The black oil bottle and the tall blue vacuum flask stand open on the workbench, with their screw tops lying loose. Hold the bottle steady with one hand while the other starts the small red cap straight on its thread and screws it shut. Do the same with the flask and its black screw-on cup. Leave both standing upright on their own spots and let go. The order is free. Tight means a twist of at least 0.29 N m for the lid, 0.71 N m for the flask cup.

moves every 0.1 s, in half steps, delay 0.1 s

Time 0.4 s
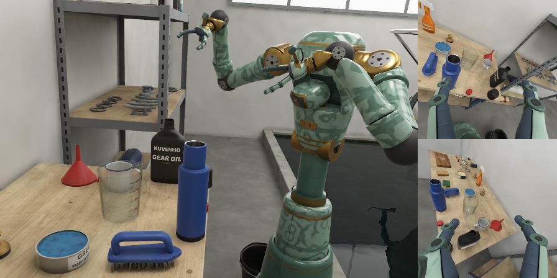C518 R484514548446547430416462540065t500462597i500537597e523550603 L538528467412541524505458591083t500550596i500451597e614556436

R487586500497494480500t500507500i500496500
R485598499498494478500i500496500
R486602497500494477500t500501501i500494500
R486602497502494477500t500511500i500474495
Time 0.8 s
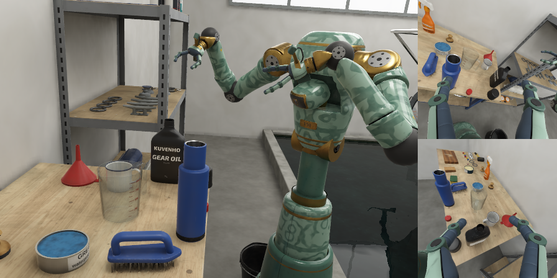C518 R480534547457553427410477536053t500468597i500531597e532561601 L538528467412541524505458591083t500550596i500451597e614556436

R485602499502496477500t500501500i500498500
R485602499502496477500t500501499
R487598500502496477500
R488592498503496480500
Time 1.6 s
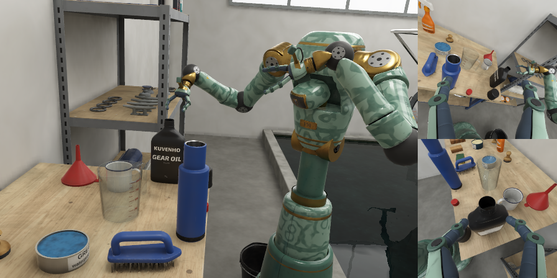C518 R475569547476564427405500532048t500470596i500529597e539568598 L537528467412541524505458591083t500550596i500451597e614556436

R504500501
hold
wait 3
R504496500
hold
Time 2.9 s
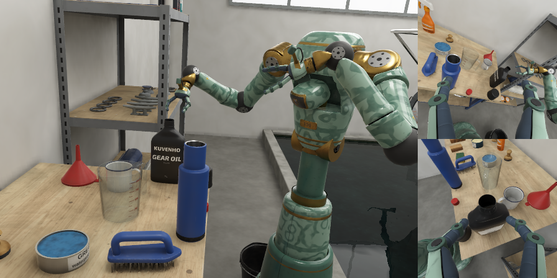C518 R475569547476564427405500532048t500470596i500529597e539568598 L537528467412541524505458591083t500550596i500451597e614556436

R495518474
R491524467
R490528464
R491528467
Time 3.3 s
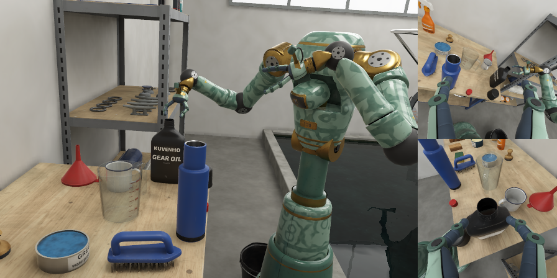C518 R473573541476564427405500532048t500470596i500529597e537569595 L537528467412541524505458591083t500550596i500451597e614556436

R495520474
R496512483
hold
hold
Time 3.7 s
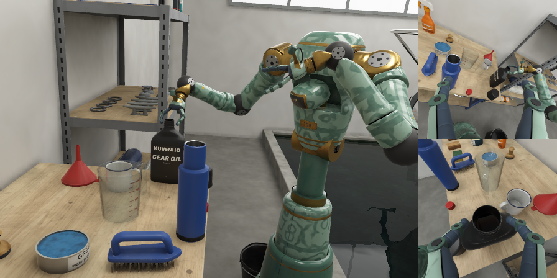C518 R471578536476564427405500532048t500470596i500529597e536570593 L537528467412541524505458591083t500550596i500451597e614556436

Rt500501500i500499500
Rt500505500i500495500
hold
Rt500505500i500495500
Rt500505500i500495500
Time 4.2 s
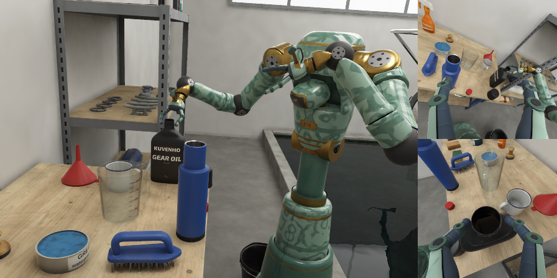C518 R471578536476564427405500532040t500475596i500525597e536570593 L537528467412541524505458591083t500550596i500451597e614556436

Rt500505500i500495500
Rt500505500i500495500
Rt500501500i500495500
Rt500499500i500494500
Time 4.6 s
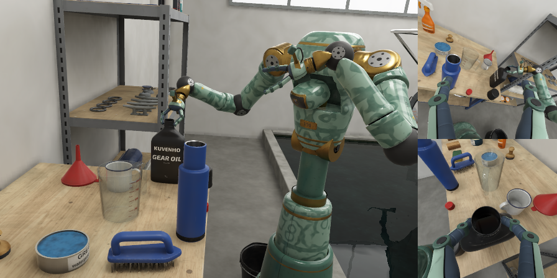C518 R471578536476564427405500532031t500478597i500520597e536570593 L538528467412541524505458591083t500550596i500451597e614556436

Ri500494500
Rt500511498i500487496
Rt500525490i500470483
Rt500534480i500460467
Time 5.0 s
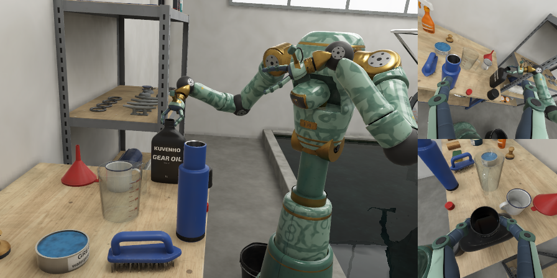C518 R471578536476564427405500532029t500478597i500517597e536570593 L537528467412541524505458591083t500550596i500451597e614556436

Rt500534479i500460465
Rt500534479i500460465
hold
Rt500533480
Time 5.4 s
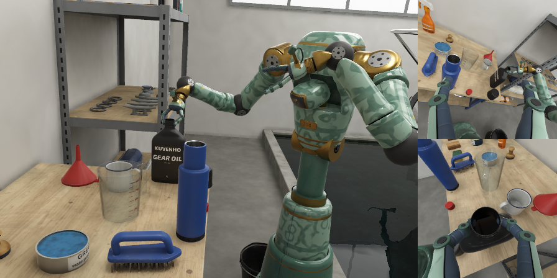C518 R471578536476564427405500532026t500480596i500517597e536570593 L537528467412541524505458591083t500550596i500451597e614556436

hold
hold
R502494501
R503490499
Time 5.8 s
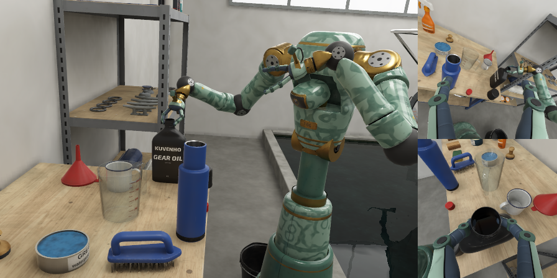C518 R471578536476564427405500532026t500480596i500517597e536570593 L538528467412541524505458591083t500550596i500451597e614556436

R502486494 Lt500499500i500501500
R504480489 L497504503499500502500t500495500i500505500
R507478481499502502500 L485512507496502505500
R509478471 L467528513494504511500i500503500
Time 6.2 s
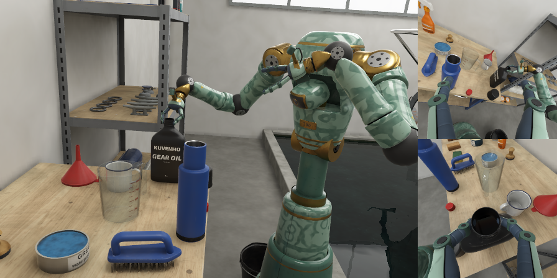C518 R471576534476564427405500532026t500480596i500517597e534570593 L536529468412541524505458591082t500547597i500454597e613557437

R509474465500504500500 L450548520491504514500t500489502i500517503
R510472457500504500500 L442568523487504517500t500499500i500501500
R511476447500504500500 L445582522486504520500t500491502i500516502
R513480437500506500500e472506466 L450592520486506520500t500504499i500494498
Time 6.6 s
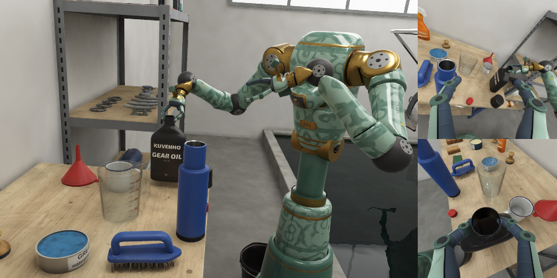C518 R472572525474564428406500534026t500480596i500517597e530569590 L525541472409533524512466593067t500540597i500462599e611567445

R514482428499506502500 L453596519484504520500
R514488422500506500500 L455598517484504520500
R512492421498506499500 L455598517486504520500
R513496426498506499500 L455596517486502520500
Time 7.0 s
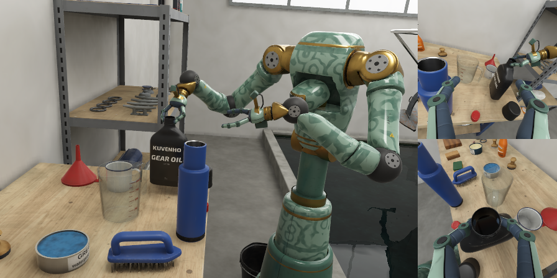C518 R474570510470565430408500539026t500480596i500517597e524571581 L514561476405522524520479596074t500543597i500458597e612576455

R513498430499506502500e486512439 L454596519484502520500
R512498438499506502500 L454594519484502520500
R511498448500504500500 L458588516487502519500
R509500459500504500500 L465572513488500515500
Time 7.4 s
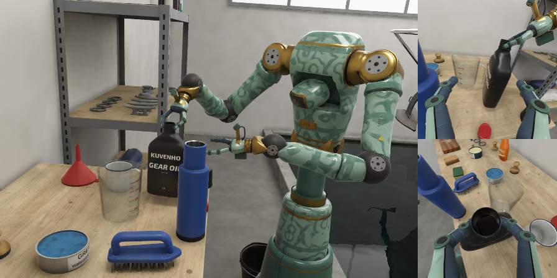C518 R476570495467564431410500543026t500480596i500517597e522573570 L503582480404511524523493597075t500543597i500457597e606577460

R508502467 L478550509491498512500
R509500476500502500500 L490526505495500507500
R508500484 L499508502
R506498489 L502500501
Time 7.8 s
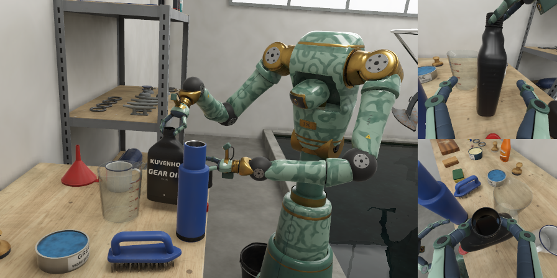C518 R476572488466564431410500544026t500480596i500517597e521574565 L498592482403505524524500597075t500543597i500457597e602577461

hold
R504494501
hold
hold
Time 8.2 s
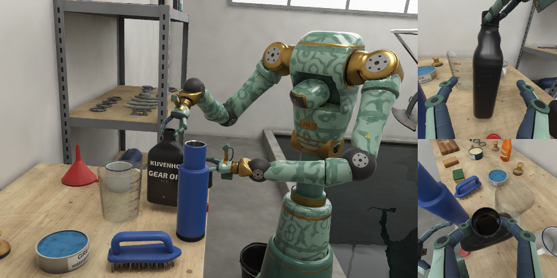C518 R477572487466564431410500544026t500480596i500517597e521574564 L498592482403505524524500597075t500543597i500457597e601577461

hold
hold
L506496500
hold
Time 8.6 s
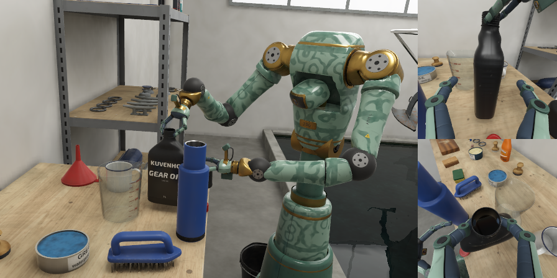C518 R477572487466564431410500544026t500480596i500517597e521574564 L498592482403505524524500597075t500543597i500457597e602577461

L506496500
hold
hold
L494500504
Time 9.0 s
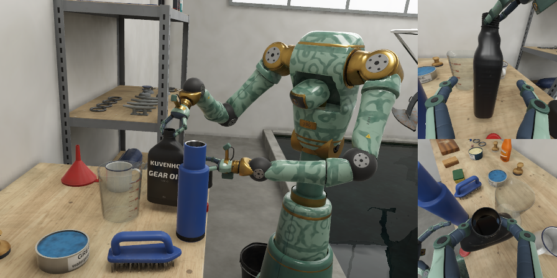C518 R477572487466564431410500544026t500480596i500517597e521574564 L499591482403505524524500597075t500543597i500457597e602577461

Ri500459464 L483500506500498500500
L467500509
L453502512500496500500
L444502513500496500500
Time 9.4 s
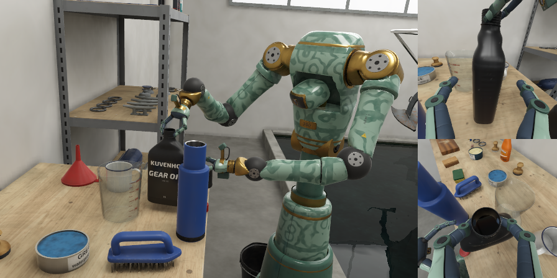C518 R477572487466564431410500544026t500480596i500517597e521574564 L493592483403505523523500597075t500543597i500457597e595576464

L444502513499496502500
L451502512
L460500511500498500500
L474498507
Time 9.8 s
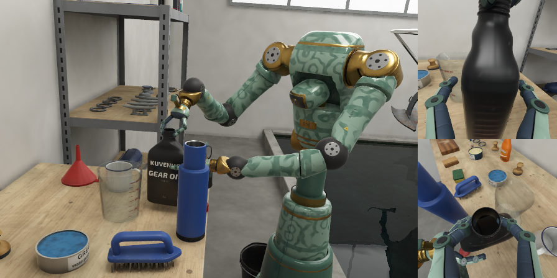C518 R476572488466564431410500544026t500480596i500517597e521574564 L481593486402505520520500598075t500543597i500457597e582571470

L488498504
hold
hold
hold
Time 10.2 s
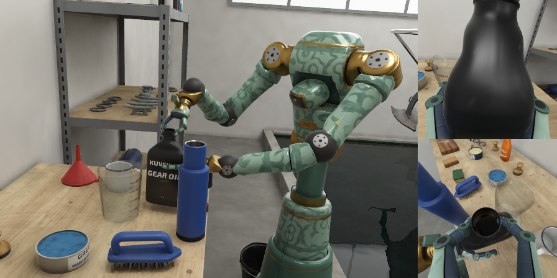C518 R477572487466564431410500544026t500480596i500517597e521574564 L477593486402505520520500598075t500543597i500457597e579570471

Lt500494500
Lt500492501i500510502
Lt500477500i500534498
Lt500466494i500552485
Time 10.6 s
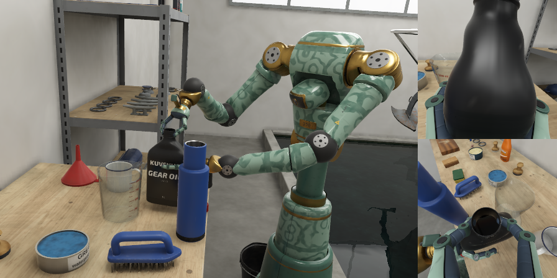C518 R477572487466564431410500544026t500480596i500517597e521574564 L477593486402505520520500598065t500537597i500462598e579570471

Lt500465490i500549477
Lt500465488i500547475
Lt500464486i500547474
hold
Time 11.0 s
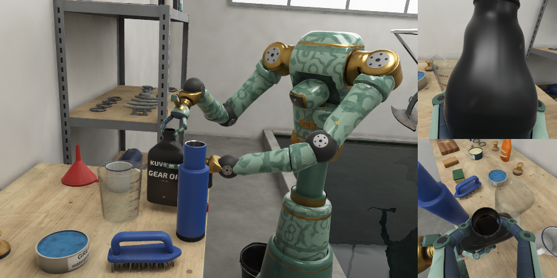C518 R477572487466564431410500544026t500480596i500517597e521574564 L477593486402505520520500598051t500531598i500470598e579570471

Lt500465487
hold
hold
hold
